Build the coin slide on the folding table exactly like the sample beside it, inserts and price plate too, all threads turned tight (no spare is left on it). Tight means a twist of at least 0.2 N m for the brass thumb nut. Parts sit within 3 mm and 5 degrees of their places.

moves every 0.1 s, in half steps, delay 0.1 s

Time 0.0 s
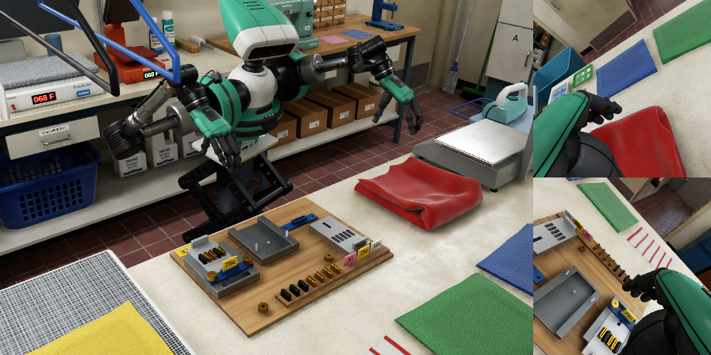C530 R474656540500600499578499437096t515488623i521606624m504606625r487607622l472604602e402665585 L594652586500600500422500563096t515512623i521394624m504394625r487393622l472396602e585633682

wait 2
L496502498498500504500
L489504493493498511500
L480508488488498520500e507510502
L474510482484496528500e508508507
L467508480481494538500e509510508
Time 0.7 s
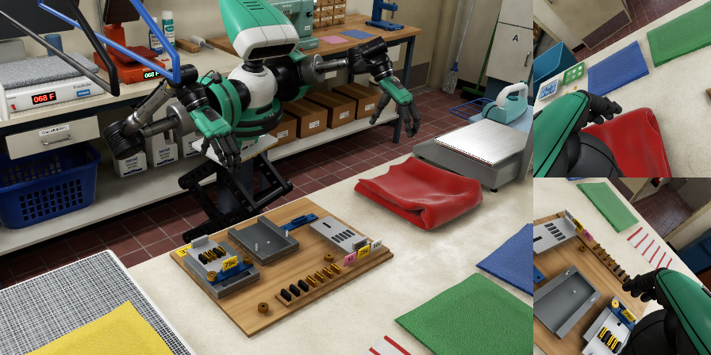C530 R474656540500600499578499437096t515488623i521606624m504606625r487607622l472604602e402665585 L590654583487599493421495562096t515512623i521394624m504394625r487393622l472396602e586634682

L459504476477492546500e513516507
L450504475475490555500e516524511
L446494473473486566500e516522511
L444482473472480578500e517524512
L445466475474476586500e517524515
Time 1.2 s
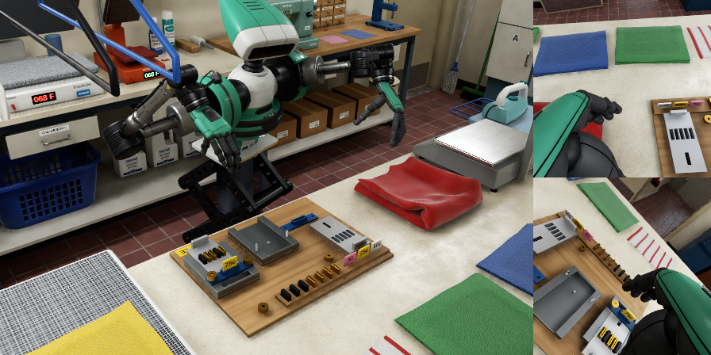C530 R474656540500600499578500437096t515488623i521606624m504606625r487607622l472604602e402665585 L575652576443576469424467557096t515512623i521394624m504394625r487393622l472396602e589639685

L450450478475474598500e519530521
L461436482478472608500e520534522
L479422489483470618500e521538527
L499412493488470628500e520540525
L526402500496470638500e518540529
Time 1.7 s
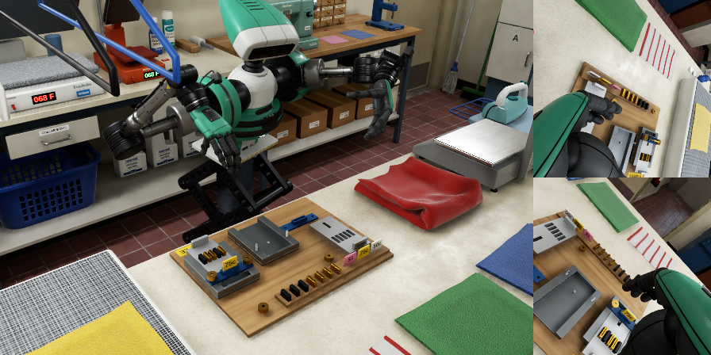C530 R474656540500600499578499437096t515488623i521606624m504606625r487607622l472604602e402665585 L566635570418506444459424551096t515512623i521394624m504394625r487393622l472396602e593646689

L552404508499472645500e518544529
L573408512501476648500e515542529
L585424512502484646500e511540524
L583440506498488634500e507534515
L565462492493486615500e502528503
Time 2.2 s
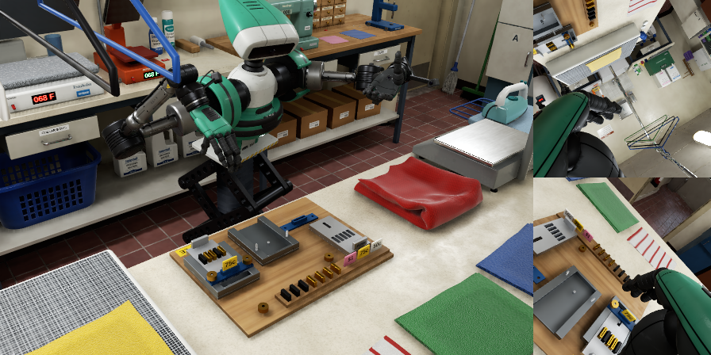C530 R474656540500600499578499437096t515488623i521606624m504606625r487607622l472604602e402665585 L586609571487430430558438552096t515512623i521394624m504394625r487393622l472396602e597657697

L540486474494480593500e497520490
L518520458504474573500e493516478
L502552450517470561500e489512470
L491584449532470554500e488508469
L486612455546472553500e488502471
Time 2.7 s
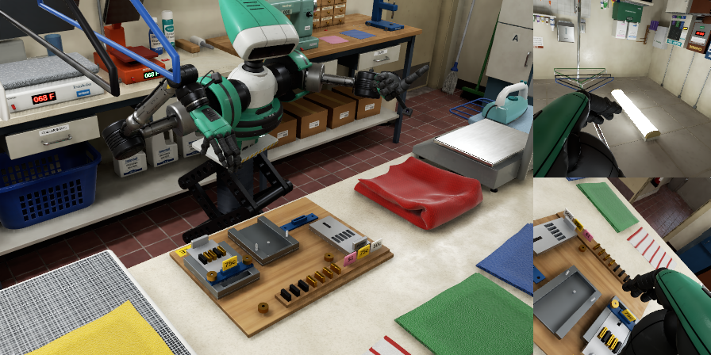C530 R474656540500600499578499437096t515488623i521606624m504606625r487607622l472604602e402665585 L594616562547446430572478566096t515512623i521394624m504394625r487393622l472396602e596660692

L489624466557476560500e488492471
L501616484558478574500e489480476
L514598502553474591500e490468480
L519574521545466607500e489456483
L511554534540460613500e489452486
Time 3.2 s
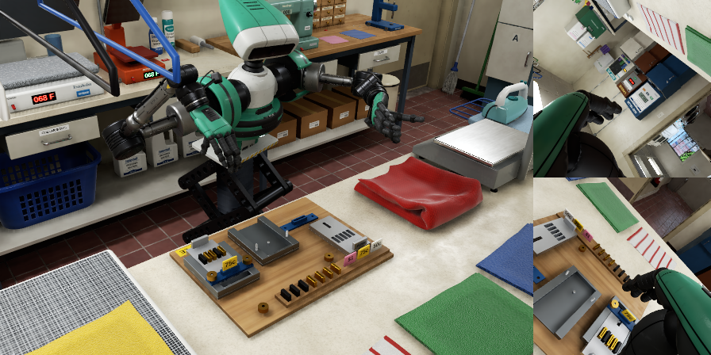C530 R474656540500600499578499437096t515488623i521606624m504606625r487607622l472604602e402665585 L596647559574524437566495575096t515512623i521394624m504394625r487393622l472396602e593655686

L498536542537456613500e487450487
L480522549535456607500e487452490
L464508551533456598500e486456488
L457496556534458590500e487458493
L461486558535462581500e487462493
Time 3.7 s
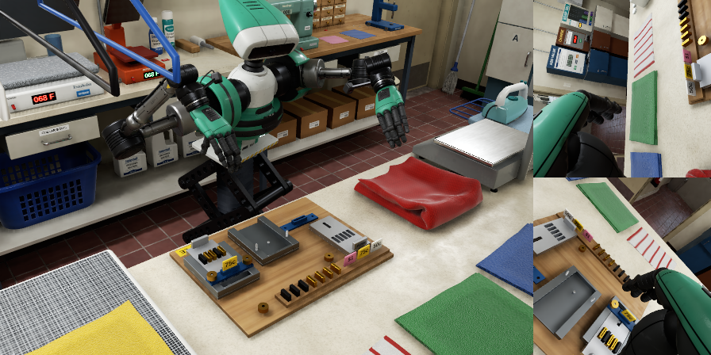C530 R474656540500600499578499437096t515488623i521606624m504606625r487607622l472604602e402665585 L589655573534592479525512596096t515512623i521394624m504394625r487393622l472396602e590644684

L478474560534472570500
L513474556528488549500
L550486548518504526500
L567500537507512509500e506516501
L564508526501514502500e506522498
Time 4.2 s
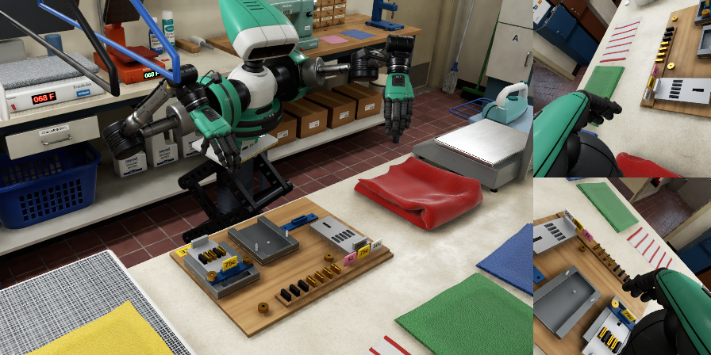C530 R474656540500600499578499437096t515488623i521606624m504606625r487607622l472604602e402665585 L592650587499600501515499599096t515512623i521394624m504394625r487393622l472396602e589641683

L555512518499512498500
L544510514499510498500
R498500501 L533510513499508498500
L523508510500506497500
L514504505500504497500
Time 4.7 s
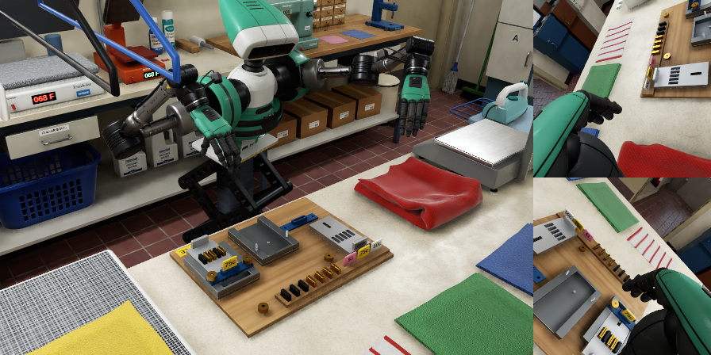C530 R474656540500600499578499437096t515488623i521606624m504606625r487607622l472604602e402665585 L602653590499600500523500597096t515512623i521394624m504394625r487393622l472396602e590644684

L507502502
hold
hold
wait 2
B500496498
B499487493
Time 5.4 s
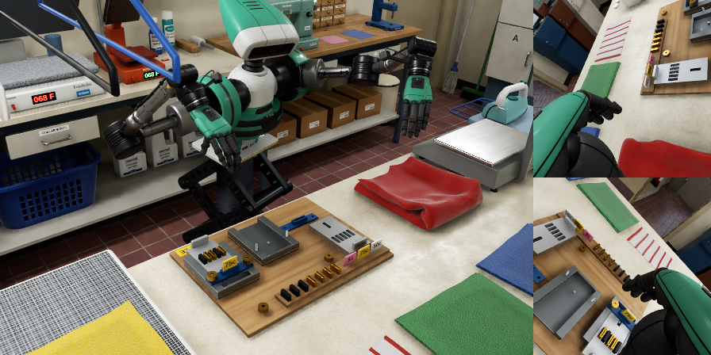C530 R473656540500600499578499437096t515488623i521606624m504606625r487607622l472604602e402665585 L604653591500600500524500597096t515512623i521394624m504394625r487393622l472396602e590644683

L496498498 B498475487
B497464482
B497456478
B496450475
B496448473
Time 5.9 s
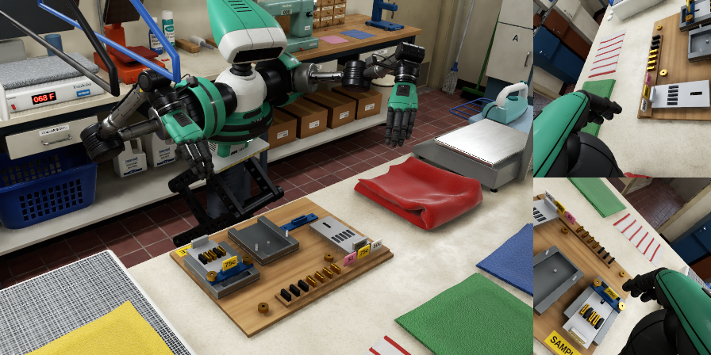C530 R451656527500600499573499432096t515488623i521606624m504606625r487607622l472604602e383665577 L584653569500600500530500595096t515512623i521394624m504394625r487393622l472396602e577644663

B496448474
B496452475
B496457478
B497464481
B499474487
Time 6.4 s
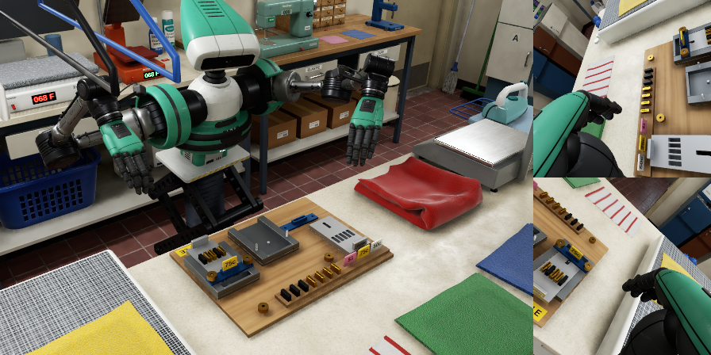C530 R421656513500600500567499426096t515488623i521606624m504606625r487607622l472604602e358665569 L557653544501600501538499592096t515512623i521394624m504394625r487393622l472396602e558644639

B499486492
hold
hold
hold
hold
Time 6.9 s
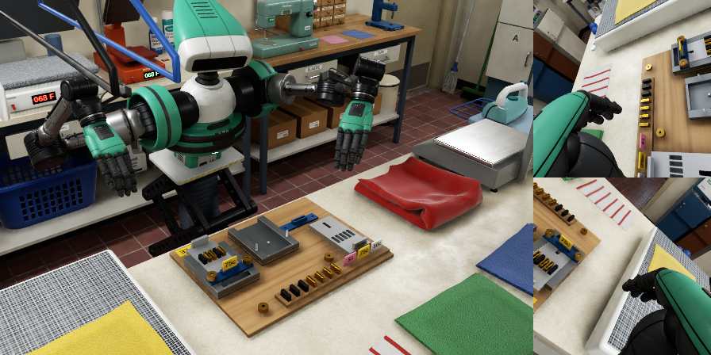C530 R417656513500600499566499425096t515488623i521606624m504606625r487607622l472604602e354665569 L554653542500600500539500592096t515512623i521394624m504394625r487393622l472396602e555644635

hold
L498514497500504500500t500498501i500502501m500503500r500503500l500502501
L503534500500510500500t500494502i500503501m500502500
L507560502500518500500t500499500i500502500m500502500l500501500
L506580501500526500500t499500500i500501500l500500501
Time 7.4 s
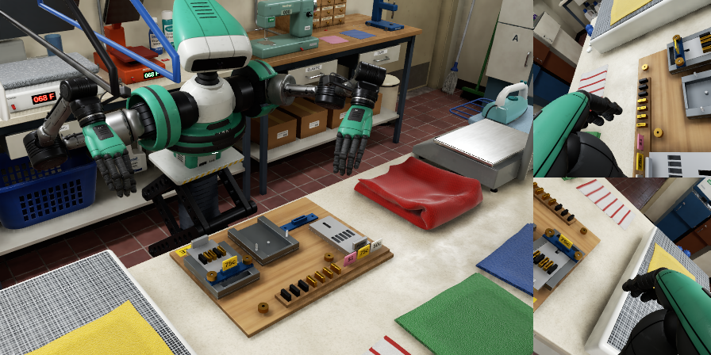C530 R416656512500600499566499425096t515488623i521606624m504606625r487607622l472604602e354665568 L553660541500600500545500589096t515509624i521397625m504396625r488396622l472398603e556648635

L504598499500530500500t500501500
L506608498500534500500
L506612498500534500500
L506610498500534500500
L504602499500532500500e486534485
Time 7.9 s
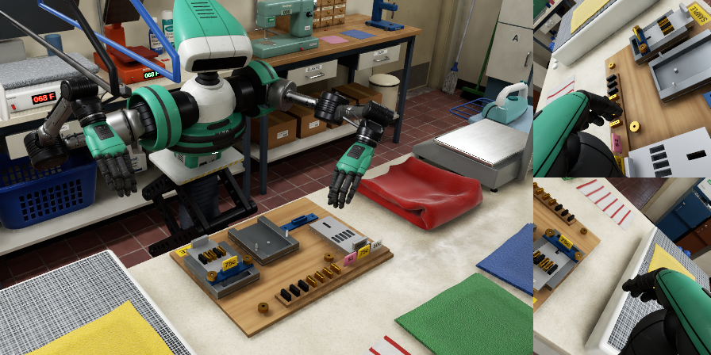C530 R417656512500600499566499425096t515488623i521606624m504606625r487607622l472604602e354665568 L555687541500600500569500572096t515510624i521397625m504396625r488396622l472399604e556662633

L504592499500530500500e484524482
L503572500500520500500
L500554500500512500500
L502526499
L500508500
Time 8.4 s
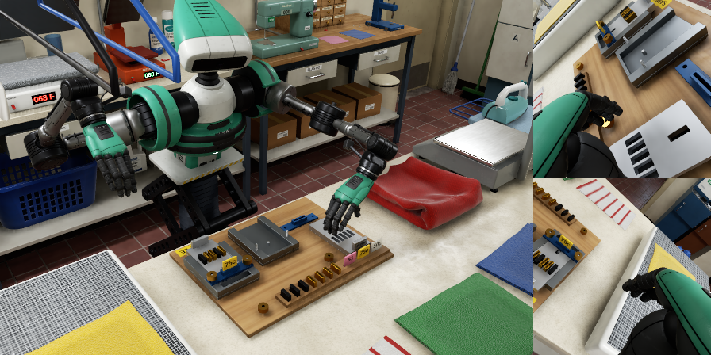C530 R417656512500600499566499425096t515488623i521606624m504606625r487607622l472604602e354665568 L555703540500600500580500560096t515510624i521397625m504396625r488396622l472399604e553667631

hold
hold
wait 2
L501500502
L501498502
L501498502
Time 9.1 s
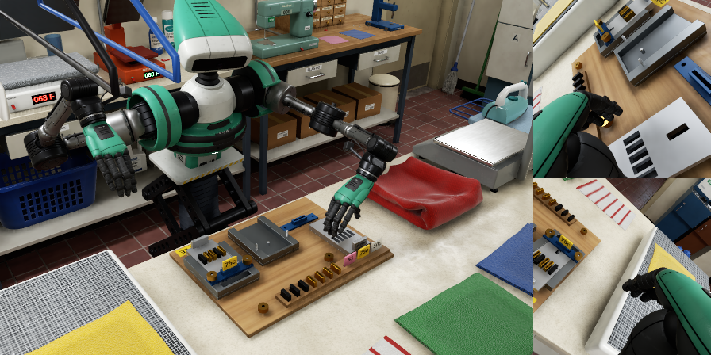C530 R417656512500600499566499425096t515488623i521606624m504606625r487607622l472604602e354665568 L556703541500600500580500560096t515510624i521397625m504396625r488396622l472399604e553667631

hold
hold
L500512500
L500528500
L500540500500502500500
L500542500t500499500i500501500m500502500r500501500l500499500
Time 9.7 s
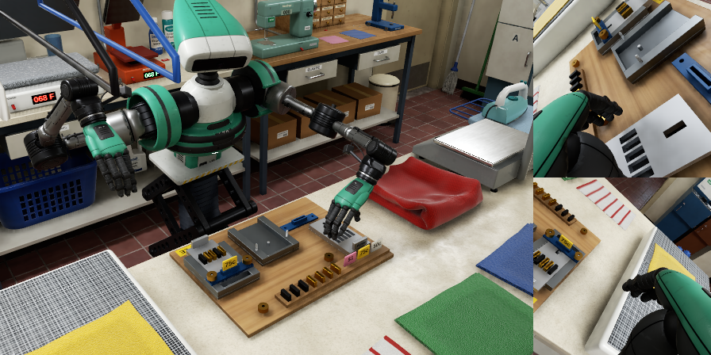C530 R417656512500600499566499425096t515488623i521606624m504606625r487607622l472604602e354665568 L556708540500600500580500560096t515510624i521397625m504396625r488396622l472399604e552669631

L498540501
L498532501r500501500
L500518500
hold
hold
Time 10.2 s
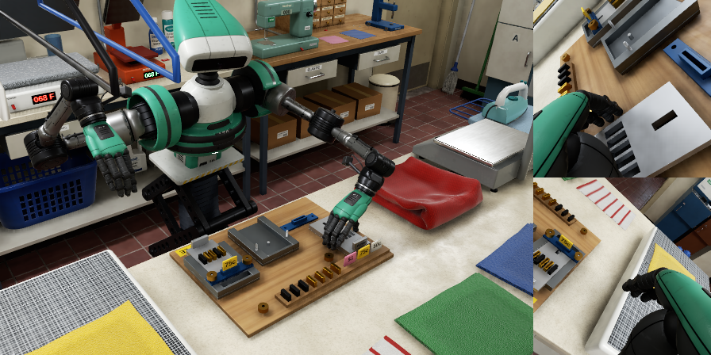C530 R417656512500600499566499425096t515488623i521606624m504606625r487607622l472604602e354665568 L556715540500600500580500560095t515508624i521398625m504398625r488397622l472398604e552672631

Lt500495500i500505500m500503500r500503500l500499500
Lt500493500i500507500m500505500r500505500l500501501
Lt500493500i500506500m500505500r500505500l500502501
Lt500494500i500507500m500505500r500505500l500504502
Lt500493500i500507500m500505500r500505500l500502501
Lt500496500i500502500m500505500r500505500
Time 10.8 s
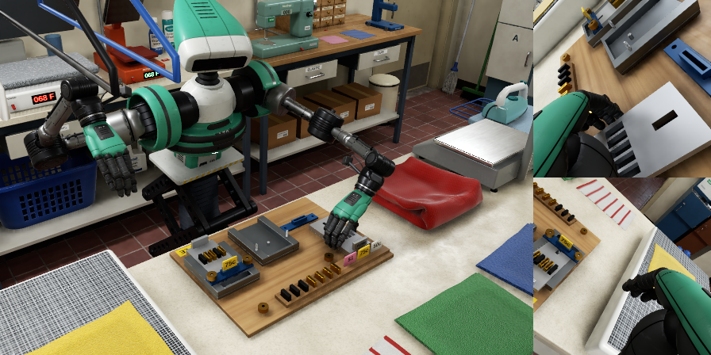C530 R417656512500600499566499425096t515488623i521606624m504606625r487607622l472604602e354665568 L556715540500600500580500560078t515499624i521408625m504406625r488405622l472401605e552672631

Lt500498500m500505500r500505500l500501501
Lt500496501i500503501m500501500r500506500l500503501
Lt500482501i500511501m500503500r500502500l500508503
Lt501466498i500518500m500507500r500503500l500508503
Lt502457493i499523499m500510499r500505500
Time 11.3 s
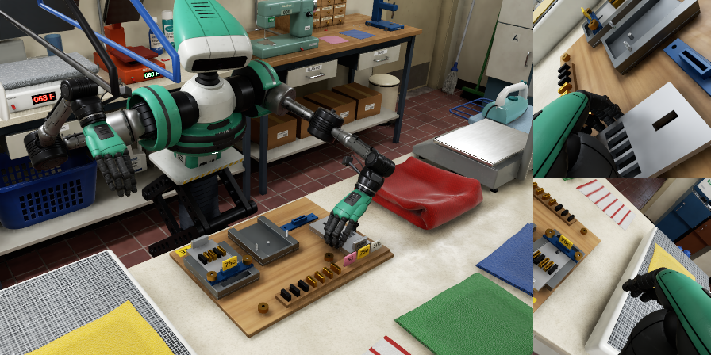C530 R417656512500600499566499425096t515488623i521606624m504606625r487607622l472604602e354665568 L556715541500600500580500560075t516498624i521408625m504408625r488408621l473412609e552672631

Lt502458493
Lm500511499
Lt501460494
hold
L500498500
L500490500
L500480500
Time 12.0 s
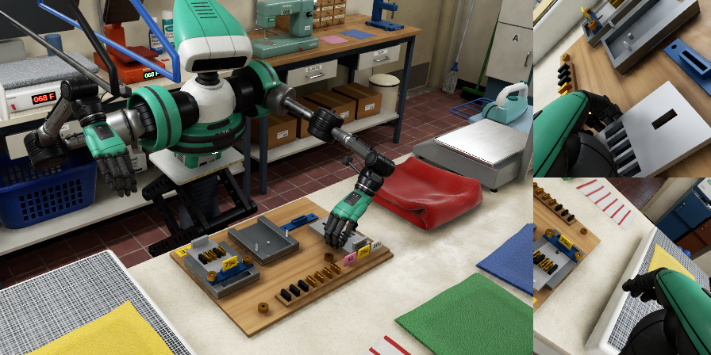C530 R417656512500600499566499425096t515488623i521606624m504606625r487607622l472604602e354665568 L556715540500600500580500560074t516497625i520408625m504408625r487408621l473414610e552672631

L498462501499500498500
L498450501
L497442502498496497500
L497446502497488500500
L496460505497468500500e532498538
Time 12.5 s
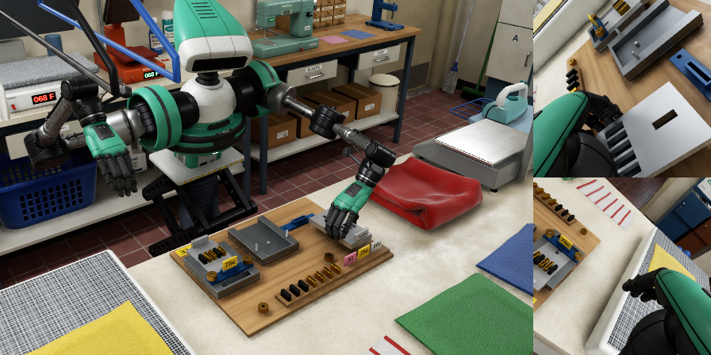C530 R417656512500600499566499425096t515488623i521606624m504606625r487607622l472604602e354665568 L555705540502600499579499561074t516497625i520408625m504408625r487408621l473413610e554669633

L495480506500448500500e540508558
L493490511500432500500t500460494r501506500
L490492510498422501500
L489492511498418501500
L486494511500418503500
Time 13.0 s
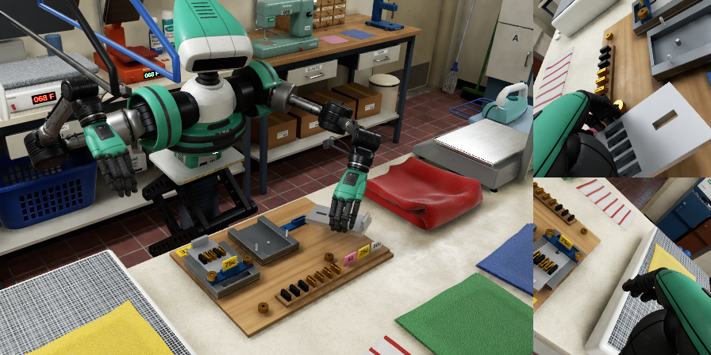C530 R417656512500600499566500425096t515488623i521606624m504606625r487607622l472604602e354665568 L554702542503600500537499593074t516497625i520408625m504408625r488408621l473413610e563671647

L485494509500418503500
L485494509498418501500
L485496509500418500500
L485494509501418502500e491486479
L486494508500422503500t499460494i500523499e485486468
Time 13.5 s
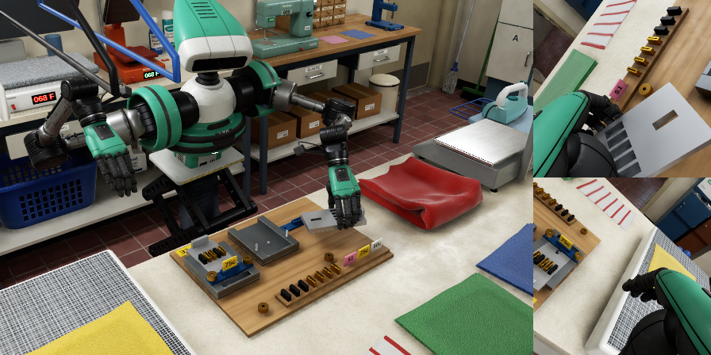C530 R417656512500600499566500425096t515488623i521606624m504606625r487607622l472604602e354665568 L551702545502600501467500594074t516497625i520408625m504408625r488408621l473413610e564669648

L488494507500428500500e483488465
L488498507500440500500e481492462
L489504506500452500500
L495518504501470502500
L497534502
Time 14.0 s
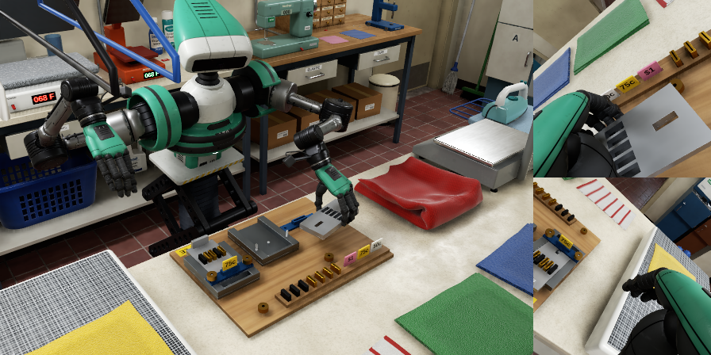C530 R417656512500600499566500425096t515488623i521606624m504606625r487607622l472604602e354665568 L548703546501600501423500564074t514497624i521408625m504408625r488408621l473413610e560669641

L498540501
L500536500
L501528502
L500520503
L498512501
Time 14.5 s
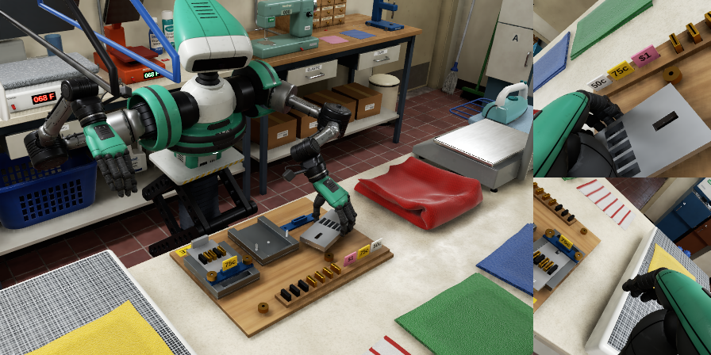C530 R417656512500600499566500425096t515488623i521606624m504606625r487607622l472604602e354665568 L548712547501600502422499562074t514497624i521408625m504408625r488408621l473413610e560673641

L498506501t502460494r500507501
L498500501
hold
hold
Lr500505500
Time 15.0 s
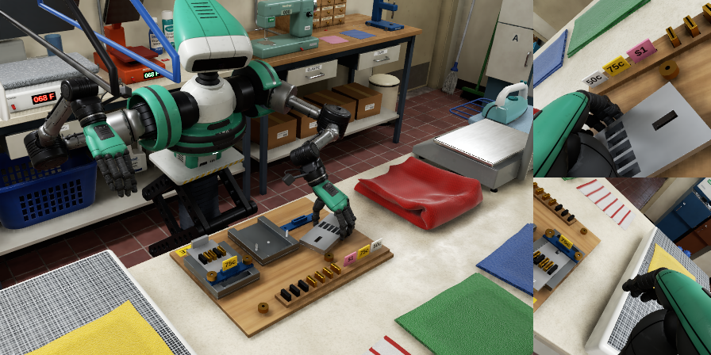C530 R417656512500600499566499425096t515488623i521606624m504606625r487607622l472604602e354665568 L548714547501600502422499562074t515497624i521408625m504408625r487408622l473413610e560674641

L500498500t500469497i500518500m501508500r500504500l500498499
Lt500490500i500506500m500503500r500501500l500499500
Lt500501500i500499500m500499500r500499500
Lt500501500i500499500r500499500
Lt500501500i500498500m500498500r500498500l500498499
Lt500501500i500498500m500497500r500497500l500497499
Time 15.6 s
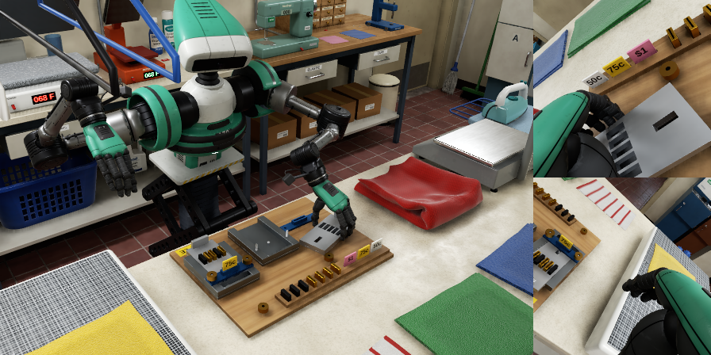C530 R417656512500600499566499425096t515488623i521606624m504606625r487607622l472604602e354665568 L548714547501600502422499562079t515500624i521406625m504406625r487406622l473412610e559674641

Lt500506500i500495500m500495500r500494500l500493497
Lt500508500i500493500m500493500r500493500l500491496
Lt500505500i500496500m500496500r500496500l500492497
Ll499494498
hold
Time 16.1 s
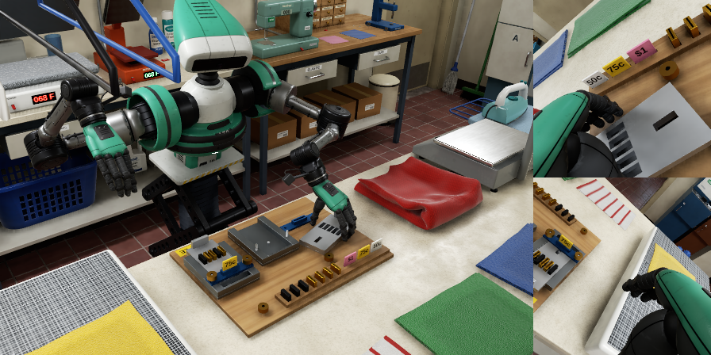C530 R417656512500600499566499425096t515488623i521606624m504606625r487607622l472604602e354665568 L548714547501600502422499562093t515507624i521399625m504399625r487399622l472401605e559674641

L500490500
L500480500
L500474500
L500472503
L501462504e504478499
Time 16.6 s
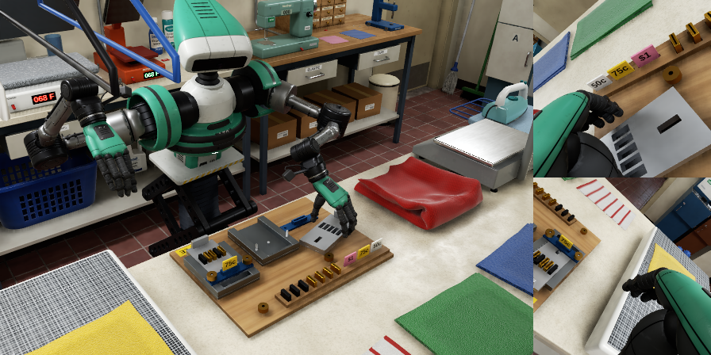C530 R417656512500600499566499425096t515488623i521606624m504606625r487607622l472604602e354665568 L548710547501600502422499562093t515507624i521400625m504399625r487399622l472401605e560672641

L503450508499504498500t500497500i500504500m500502500r500502500l500502501
L508454514492524499500t500491500i500509500m500508500r500508500l501507503
L513466523482548499500t500488500i500512500m500512500r500511500l501510504
L518482529473570498500t500489500i500512500m500512500r500511500l500510503
L519490531468584497500t500489500i500512500m500512500r500511500l500510501e541518628
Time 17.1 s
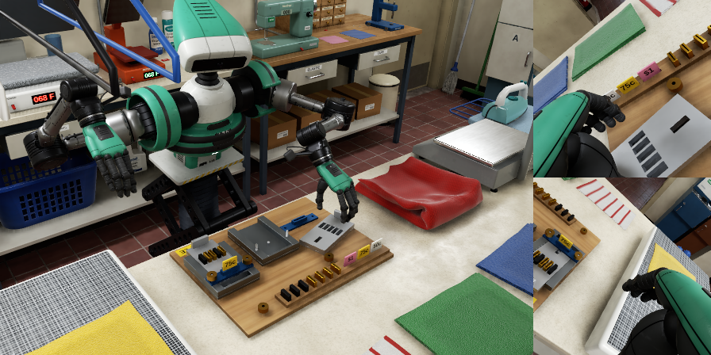C530 R416656512500600499566499425096t515488623i521606624m504606625r487607622l472604602e354665568 L550701550501600491443508582068t515495624i521413625m504411625r487410622l473411609e566671654

L519498534466592499500t500489500i500512500m500512500r500512500l500512500
L519498534466592499500t500490500i500512500m500512500r500512500l500511500e518506615
L519500531469582499500t500490500i500511500m500512500r500512500l500510500e510504584
L522498526472570499500t500491500i500505500m500505500r500505500l500504500
L521502524474564500500t500497500i500503500m500505500r500505500l500503500
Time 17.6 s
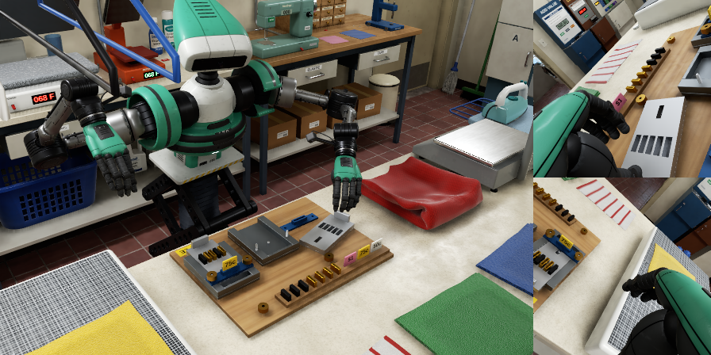C530 R417656512500600499566499425096t515488623i521606624m504606625r487607622l472604602e354665569 L554700557487594469512533594035t515479625i521430625m504429626r487428622l473427609e571673678

L520500522473566498500t500496500l500502500
L519500521474566500500t500497499i500503499m500502499
L514500517477552500500t501490498i500506499m500503499
L509500511486536501500t500498500i500501500m500501500
L502500506493518501500t500495499i500502500m500502500
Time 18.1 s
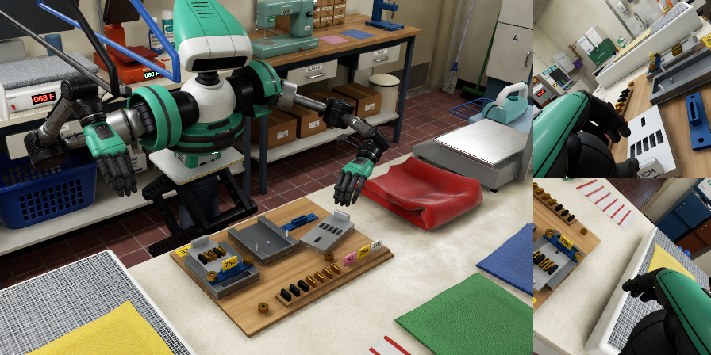C530 R417656512500600499566499425096t515488623i521606624m504606625r487607622l472604602e354665569 L557700562470587461552550570023t516471623i521435625m504433625r487431622l472429609e568682676

L501500502t499503501i500497501m500499501
Lm500499500
L500500500502500499500
Lt500502500i500499500
hold
L500502500
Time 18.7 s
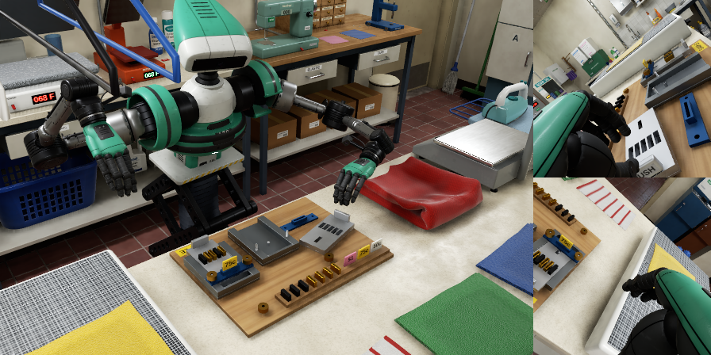C530 R417656512500600499566499425096t515488623i521606624m504606625r487607622l472604602e354665569 L557700562469587461554550568028t515475624i521432626m504432625r487431622l472429609e568682675

L500512500
L500524500
L499534498
L500538497
L500534497
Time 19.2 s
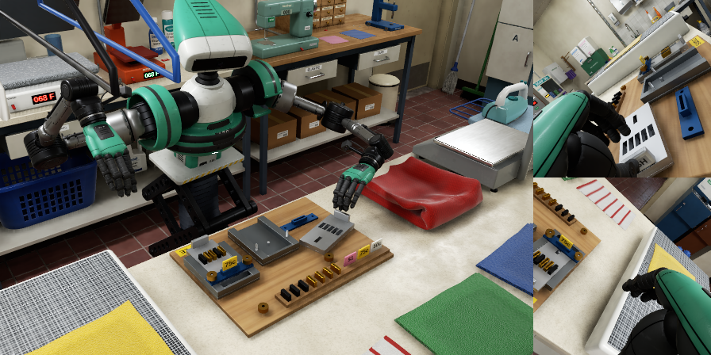C530 R417656512500600499566499425096t515488623i521606624m504606625r487607622l472604602e354665569 L557706561469587461554550568028t515475624i521432626m504432625r487431622l472429609e567685675

L500530500i500501500r500502500l500502500
L498526501t501495499i500503499m500501500
L498522501t500498500i500501500l500501500
L500512500t501496500i500502500
Lt501492498i500505499m500502499
